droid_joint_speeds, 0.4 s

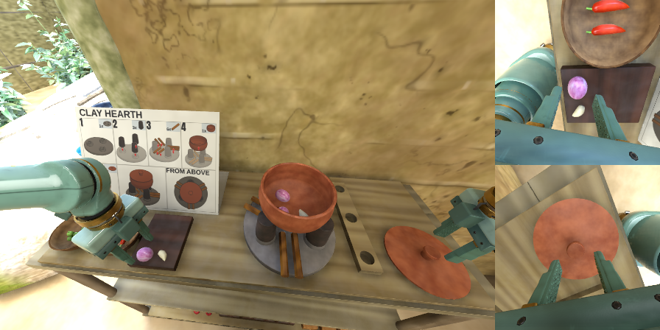R joints 119 87 -109 121 -124 106 -74, 398 -414 903, 1 1 -100, -96 26 -1, 48. L joints 128 73 -128 138 115 -84 160, 350 274 870, -4 -11 -99, 96 -27 -1, 46. Torso joints 240. Base. Head 5 41. Camera 193 7 1281, 75 6 -66, 8 -100 0

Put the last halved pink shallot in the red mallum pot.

[0.00, 0.00, 0.00, 0.00, 0.00, 0.00, 0.00, 0.57, -0.24, 0.00, 0.07, -0.04, -0.19, 0.09, -0.02, 0.58, 0.000, 0.000, 0.000, 0.000, 0.00, 0.00]
